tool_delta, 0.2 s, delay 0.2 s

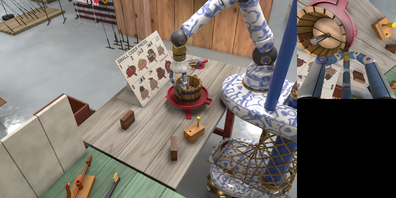R 100 733 1017, 1 100 -1, -55 0 -83, 10, tips 0 -14 146, 12 6 146, -10 6 146. Base. Camera 914, -5 62 78, 100 8 0

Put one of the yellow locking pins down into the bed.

R501499510500500500490t500512494i485490491m516492491 B500500500
